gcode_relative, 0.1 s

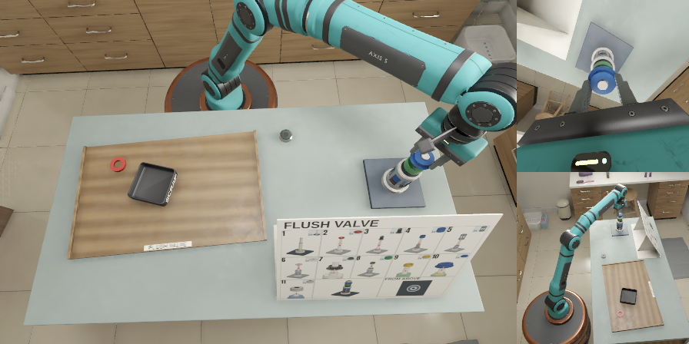R 869 97 1071, 0 0 -100, -100 -7 0, 43. Base. Camera 868 -363 1688, -31 20 -93, 60 80 -3

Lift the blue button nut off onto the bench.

G91 G1 X0.0 Y0.0 Z0.0 A0.2 B0.1 C9.6 S31.5
